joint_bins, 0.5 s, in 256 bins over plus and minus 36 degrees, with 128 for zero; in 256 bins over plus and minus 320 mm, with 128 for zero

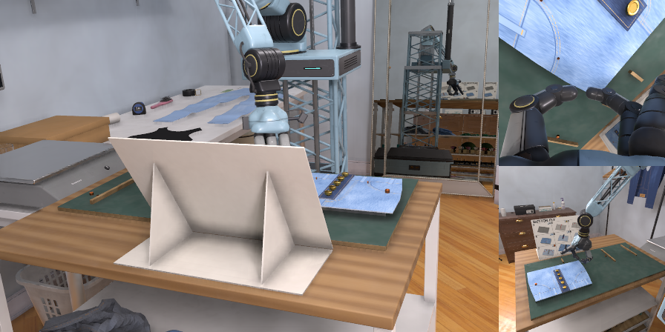R joints 10 52 36 106 -56 32 31, 703 214 80, 12 7 -99, 85 51 13, 13, tips 0 -19 158, 30 125 157, 0 17 160, -30 124 157. Torso joints 581. Base. Camera 1952 777 520, -86 -43 -29, -43 90 -7

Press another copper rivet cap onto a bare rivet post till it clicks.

175 131 133 126 132 130 80 22 128 128 128 128 128 128 128 128 128 128 128 128 128 128 128 128
